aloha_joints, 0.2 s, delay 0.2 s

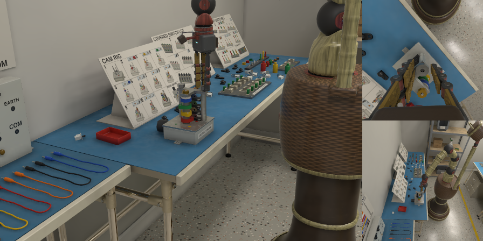R joints -27 2 37 105 0 36 161, 438 211 195, -1 0 -100, -72 69 0, 36. Torso joints 281. Base. Camera -111 1580 615, 40 -85 -35, -91 -42 -2
[-0.475, 0.030, 0.646, 1.836, 0.004, 0.632, 2.809, 0.27, 0.281, 0.000, 0.000, 0.000]

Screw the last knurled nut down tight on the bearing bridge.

[-0.473, 0.030, 0.646, 1.835, 0.006, 0.634, 1.885, 0.27, 0.281, 0.000, 0.000, 0.000]
